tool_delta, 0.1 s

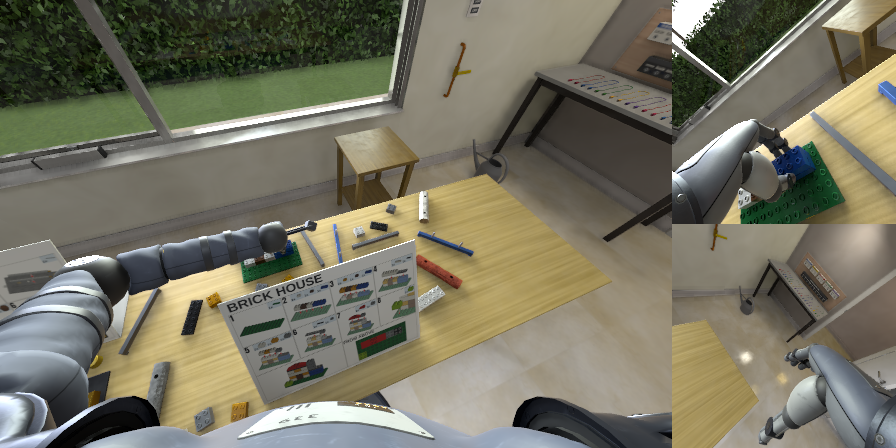R 698 211 351, 0 100 0, 72 0 69, 96, tips 15 -12 123, 21 106 124, 4 106 125, -13 107 122, -28 104 102. L -176 651 428, 0 100 1, 38 1 -93, 25, tips 12 -27 124, 23 -66 125, 4 -67 125, -10 -43 56, -22 -42 50. Base. Head 0 52. Camera 698, 0 78 62, 100 0 0

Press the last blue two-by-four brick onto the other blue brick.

R502502501500500500500 L499501516499499500486t506457479i497522492m500522490r500500500l501500501 B500500500
